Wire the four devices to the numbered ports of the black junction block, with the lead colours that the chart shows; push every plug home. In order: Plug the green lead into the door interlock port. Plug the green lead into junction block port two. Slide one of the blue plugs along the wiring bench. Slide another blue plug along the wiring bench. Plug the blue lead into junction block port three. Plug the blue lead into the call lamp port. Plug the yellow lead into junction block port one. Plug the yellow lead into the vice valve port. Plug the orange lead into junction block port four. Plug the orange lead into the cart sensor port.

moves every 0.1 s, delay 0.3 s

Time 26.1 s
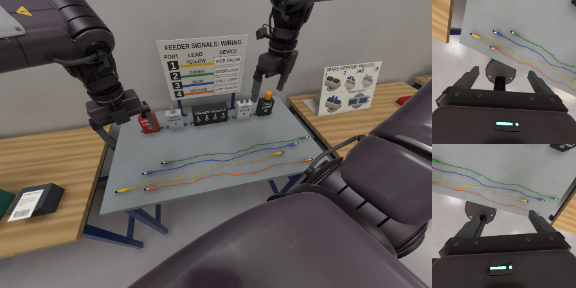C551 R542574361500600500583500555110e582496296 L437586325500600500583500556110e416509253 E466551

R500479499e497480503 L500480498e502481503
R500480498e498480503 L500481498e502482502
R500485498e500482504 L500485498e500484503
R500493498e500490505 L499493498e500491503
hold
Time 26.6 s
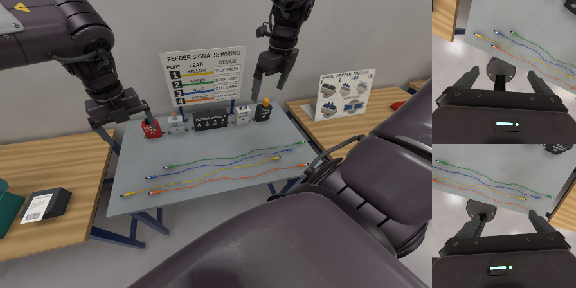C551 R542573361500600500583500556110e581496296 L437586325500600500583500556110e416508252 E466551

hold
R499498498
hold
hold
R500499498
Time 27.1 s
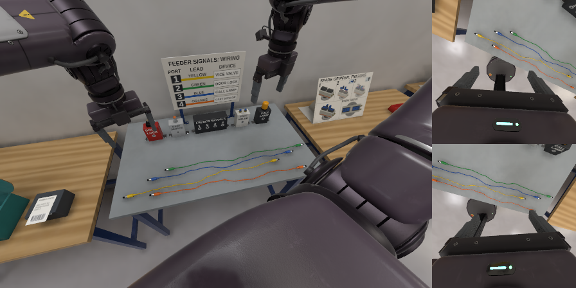C551 R542575361500600500583500555110e582496296 L437587325500600500583500556110e416509253 E466551

R500502500501499500500
R500506502501498501500 L500499498
R499511504501497502500
R499515507502496502500e506512511
R499518508502496503500e508515513
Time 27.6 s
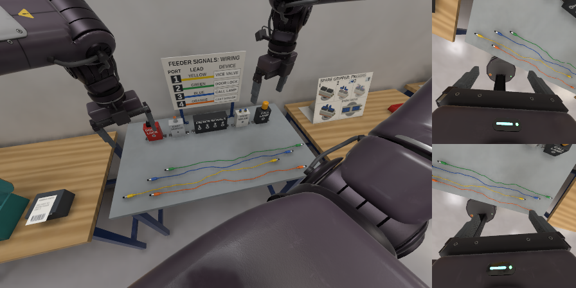C551 R542577363499600501582501557110e583497297 L437587325500600500583500556110e416509253 E466551

R498521509503495504500e509518513
R497525510504495504500e510521513
R495529511505495504500e511524514
R493532512505494505500e512527515
R492535512505495506500e513531514
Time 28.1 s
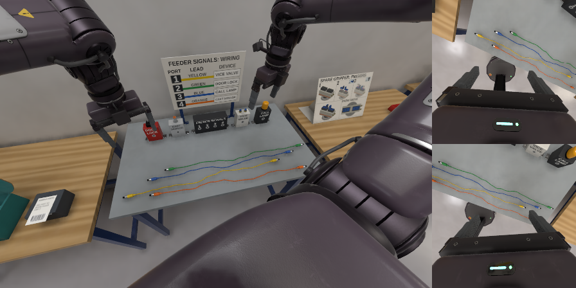C551 R541590369492600505576503564110e588506302 L437587325500600500583500556110e416509253 E466551

R492538511506496506500e514534512
R490540510507496507500e514538511
R488541509508497507500e514541508
R488542507508499507500e512543506
R487542506509501507500e510546504
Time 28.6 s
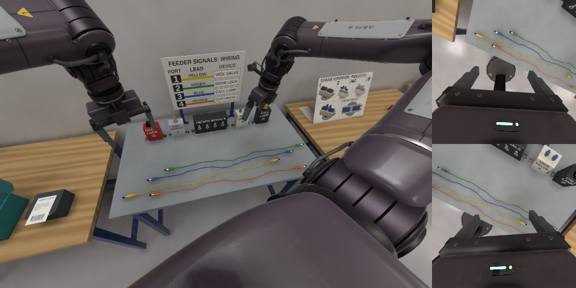C551 R536611376479597515570504572110e596524309 L437587325500600500583500556110e416509252 E466551

R487542504509503507500e511549499
R489543502509504506500e510551495
R493542502510506504500e506552492
R497540502510509502500e505550488
R502539500510512501500e503553482
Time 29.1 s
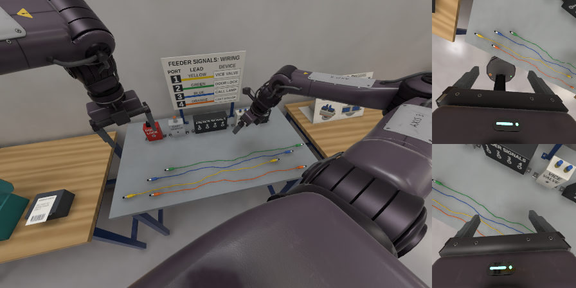C551 R529634380470591529572502570110e602551309 L437587325500600500583500556110e416509252 E466551

R506537498510514499500e500552479
R512535496509516496500e497550476
R517532493508518494500e494547474
R521532486505520492500e492545471
R524529481502522491500e489543470
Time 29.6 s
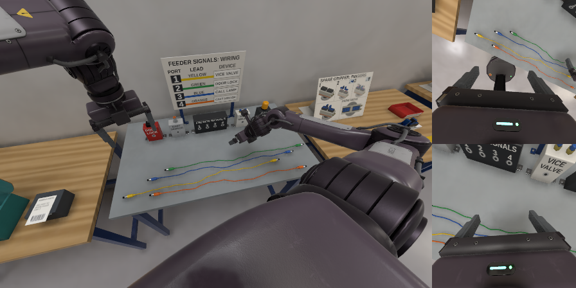C551 R532657381482583552587489547110e603578299 L437587325500600500583500556110e416509253 E466551

R522517488503526495500e485539472
R518498501507531501500e482535477
R516485509508534505500e480530484
R515483506507534507500e479525490
R514487499505533507500e479521492
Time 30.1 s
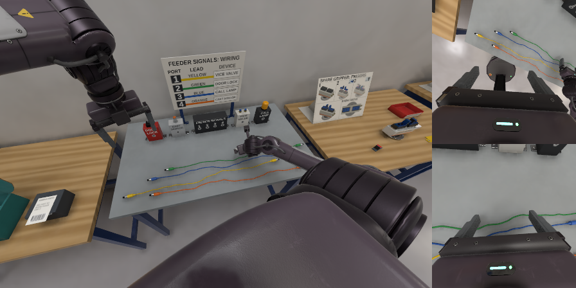C551 R542667376513580559598480505110e597599284 L437587325500600500583500556110e416509253 E466551

R513492492502531508500e479519493
R510496486499528509500e481517495
R506498483498525508500e482515496
R503500482497522507500e482513497
R500502481496519507500e484510498
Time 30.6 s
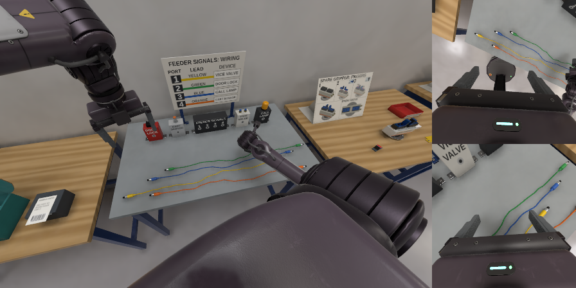C551 R550661374536582545582496443110e587611277 L437587325500600500583500556110e416509253 E466551

R498502482496517507500e486508499
R497503484496514506500
R497502487497510505500
R497501490498507503500
R498500494499504502500
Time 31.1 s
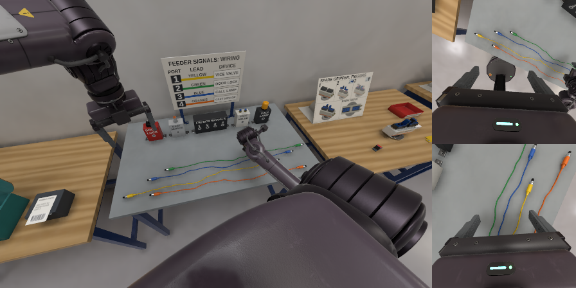C551 R550663366537589528561500421110e579617275 L437587325500600500583500556110e416509253 E466551

hold
hold
hold
hold
R500498498
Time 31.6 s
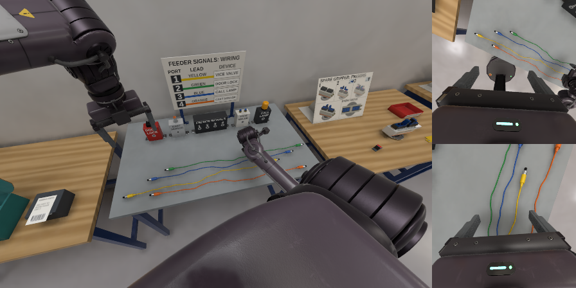C551 R549664363535591523555500417110e577618273 L437587325500600500583500556110e416509253 E466551

R500498497
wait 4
L500502499501501500500
L502505500501502499500
L504509501501503499500
L506513504503505499500e496512506
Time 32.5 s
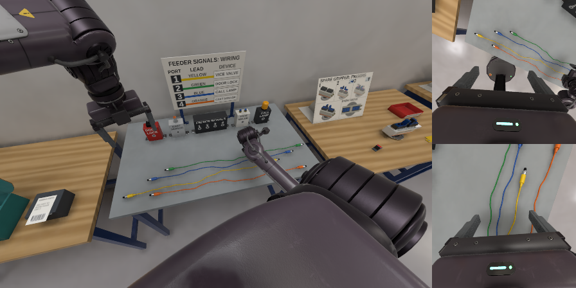C551 R549664363535591523555500417110e577618273 L437588326500600500583500555110e416509253 E466551

L509517505504507498500e493516507
L512519506504508497500e492518507
R499498499 L515522508505508497500e491521508
L517524509507509496500e490524508
L520525510508509495500e489527506
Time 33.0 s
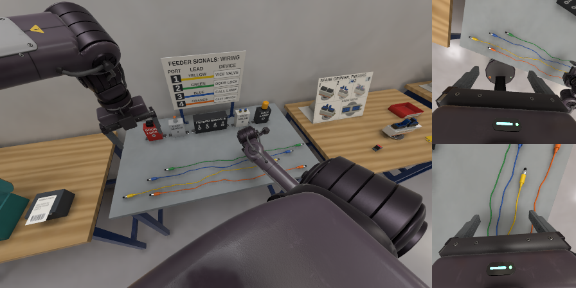C551 R549663363535591523555500417110e577618273 L441596329504600505589495546110e412516255 E466551

L523525511510508495500e488531506
L526523512512508494500e488533505
L528521513513507493500e488536503
L529519513514505492500e489540502
L528516514515502492500e490542500
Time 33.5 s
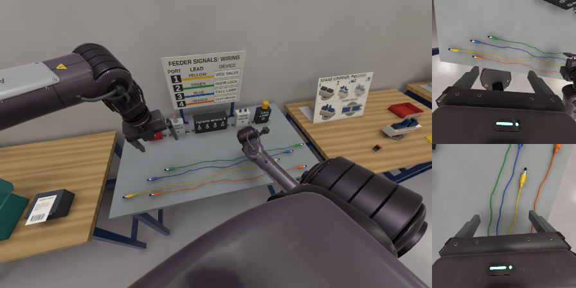C551 R549663363535591523555500417110e577618273 L452608335513598518594482530110e406531258 E466551

L525512515515500492500e490544497
Re498499502 L522507515516497492500e491547494
L515504514516493492500e492547490
L508502513515490492500e493548486
L499500512514487493500e496549483
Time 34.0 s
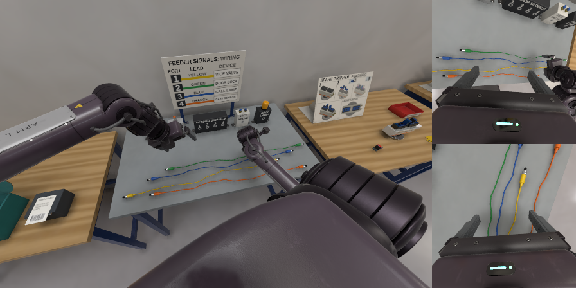C551 R549663363535591523555500417110e577618273 L468618345528585545590461517110e400554257 E466551

L490500510513484494500e498548480
L480502506511481496500e500546477
L470505501508478497500e502544474
L461507496506476497500e504542471
L453510490504474498500e505539468
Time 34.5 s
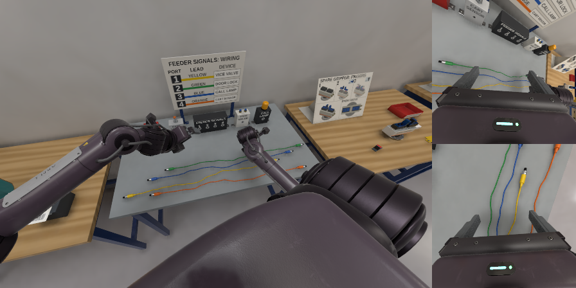C551 R549663363535591523555500417110e577618273 L467619351523568569580446526110e398580247 E466551

L446514484501472499500e507535468
L440518478498470500500e509532467
L436522471496469500500e510528466
L434525462493469499500e510524466
L435528453491469498500e510520466
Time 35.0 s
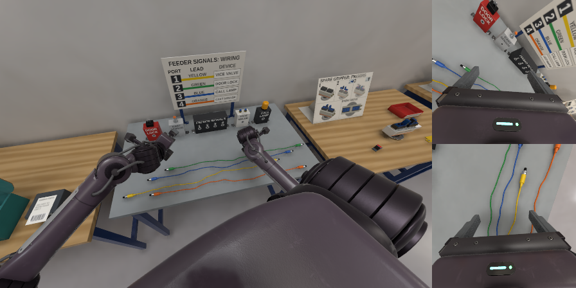C551 R549663363535591523555500417110e577618274 L438626345484564575553442561110e401602229 E466551

L439531446489470498500e509516467
L445532439487471497500
L454531435486473496500
L463530433486475495500
L471527434486477495500e508506474
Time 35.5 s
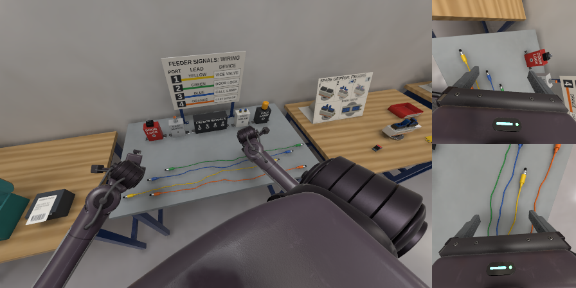C551 R549663363535591523555500417110e577618274 L404643319452578541506456590110e407613209 E466551

L478524436486480494500e506503477
L486520441488482494500e506502480
L491516448489484494500e506501483
L494513455491487495500e505500486
L498510463492489495500e504500488
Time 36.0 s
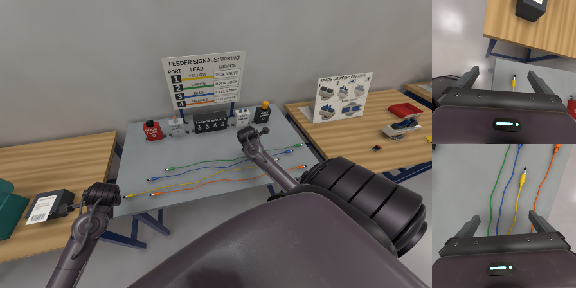C551 R549663363535591523555500417110e577618274 L390658283453589499464482592110e412616194 E466551

L500507470494491496500e503500492
L500505478496494497500
L500503486497496498500
L500501493
hold
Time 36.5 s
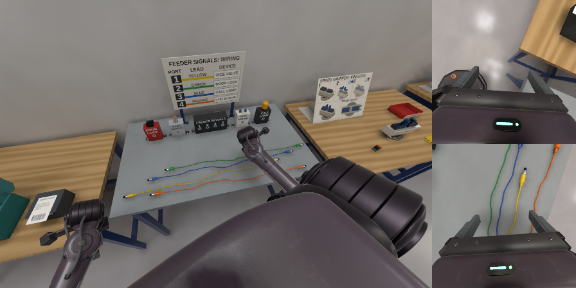C551 R549663364535591523555500417110e577618274 L388663264464591478446499584110e415617186 E466551

hold
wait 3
L501499498
hold
hold
hold
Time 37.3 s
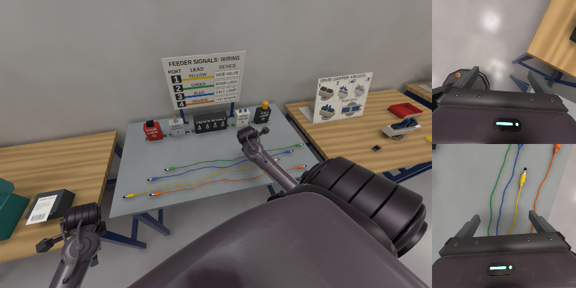C551 R549663364535591523555500417110e577618274 L388664262465591476444500583110e415617186 E466551

B502498497
B509492488
B518483475
B527473462
B534465452
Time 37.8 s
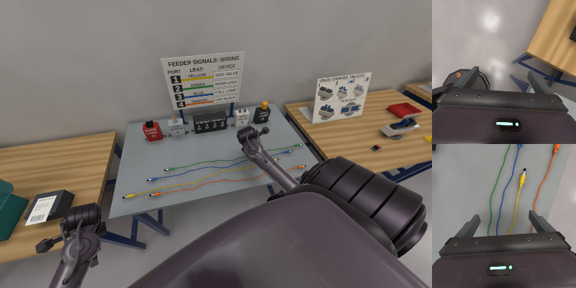C551 R549663364535591524555500417110e577618276 L388664263465591477444500583110e416617187 E466551

B539460445
B541458441
B541458442
B538461446
B532467453
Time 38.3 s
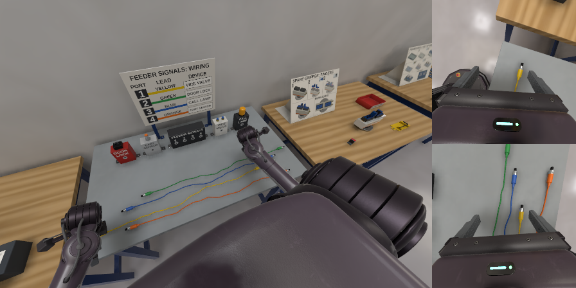C551 R549664364535591523555500417110e577618274 L388664262465591476444500583110e416617185 E466551

L500499497 B525474463
B517483476
B507493490
hold
hold
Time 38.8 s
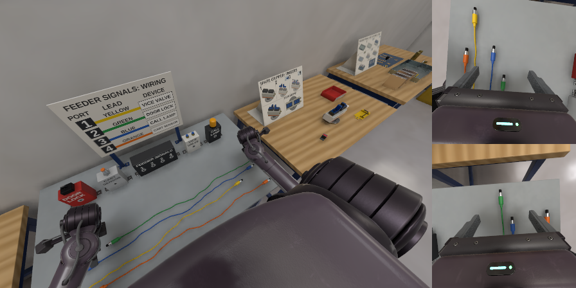C552 R549664362535591523555500417110e576618271 L388663260465591476444500583110e415616182 E466551

hold
hold
hold
hold
R501499498
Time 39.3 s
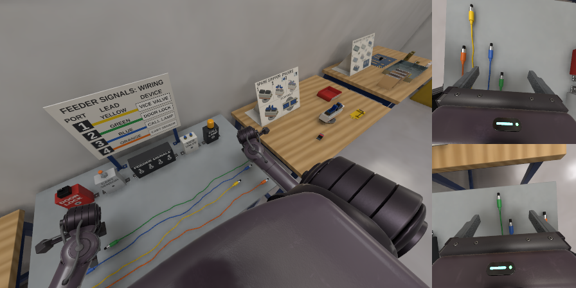C551 R549663364535591523555500417110e577618275 L388664262465591477444500583110e416617187 E466551

hold
hold
E501500
E517502
E545506
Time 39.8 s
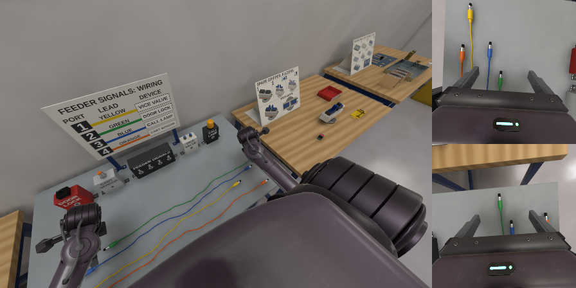C551 R549663364535591523555500417110e577618274 L388663262465591477444500583110e415617186 E466551

E577509
E600512
E604513
E587511
E555507
